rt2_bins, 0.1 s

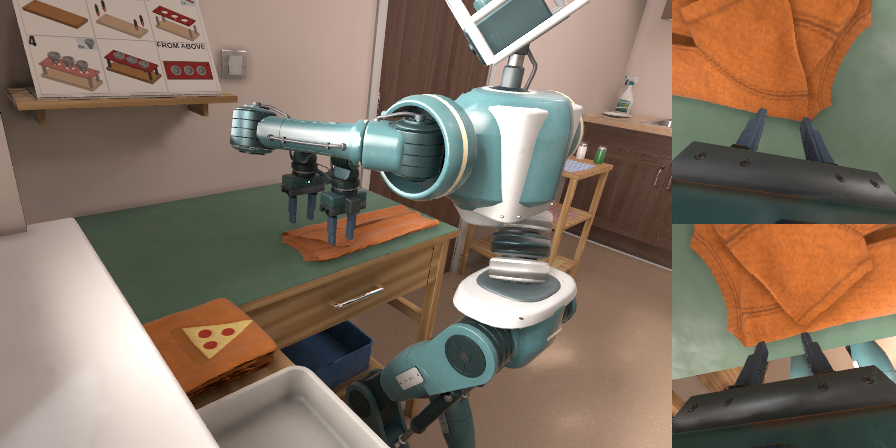R 316 145 56, -1 0 -100, -2 -100 0, 47. L 475 152 55, 0 2 -100, 2 100 2, 47. Base. Camera -424 815 516, 69 -61 -39, -64 -77 7

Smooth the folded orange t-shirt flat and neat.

0 128 139 126 128 128 128 153 129 133 126 128 128 128 152 128 128 128
